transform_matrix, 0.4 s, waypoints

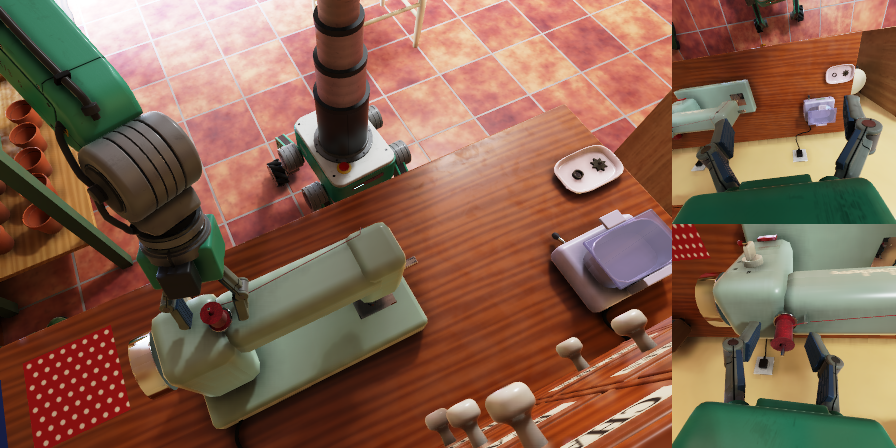R 589 -506 280, 32 -12 -94, 35 94 0, 57. L 474 -9 486, 0 0 -100, 0 100 0, 116. Camera 789 -430 789, -40 19 -90, 49 87 -4
right matrix: -0.879 0.352 0.321 0.589 0.330 0.936 -0.123 -0.506 -0.344 -0.002 -0.939 0.280; gripper: 0.057
left matrix: -1.000 0.000 -0.002 0.474 0.000 1.000 0.003 -0.009 0.002 0.003 -1.000 0.486; gripper: 0.116

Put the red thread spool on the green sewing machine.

right matrix: -0.879 0.352 0.321 0.560 0.330 0.936 -0.123 -0.496 -0.344 -0.002 -0.939 0.340; gripper: 0.056
